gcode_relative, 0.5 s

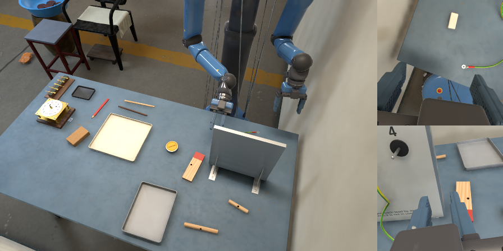R 500 -68 184, 91 -12 -39, -11 -99 5, 30. L 357 241 198, 34 1 -94, 3 -100 0, 94. Base. Camera 1142 -88 1094, -57 -9 -82, -16 99 0

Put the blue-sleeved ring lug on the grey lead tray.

T1 G91 G1 X8.1 Y59.0 Z2.7 A-1.3 B-20.0 C-0.9 S29.6
